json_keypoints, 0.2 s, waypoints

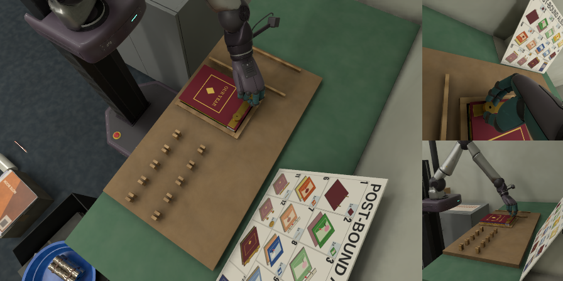R 588 77 68, 1 0 -100, 82 -57 1, 16, tips 15 29 124, 24 60 125, 6 60 125, -10 43 56, -22 41 51. Base. Camera 707 -290 702, -21 27 -94, 84 53 -4
{"arm": {"points": [587.5, 77.1, 188.0, 573.4, 87.0, 67.9, 602.9, 66.7, 68.1], "thumb": [14.7, 29.1, 124.1], "index": [24.3, 60.1, 124.7], "middle": [6.3, 59.7, 125.0], "ring": [-9.8, 43.0, 56.2], "little": [-21.7, 41.5, 51.2]}, "base": [0.0, 0.0, 0.000]}

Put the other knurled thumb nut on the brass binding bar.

{"arm": {"points": [587.6, 76.8, 188.4, 588.9, 86.6, 68.3, 586.9, 65.4, 68.4], "thumb": [16.4, 48.4, 118.0], "index": [22.0, 53.0, 122.0], "middle": [5.9, 51.6, 121.7], "ring": [-9.9, 43.2, 56.1], "little": [-20.9, 40.6, 51.8]}, "base": [-0.2, 0.0, 0.000]}
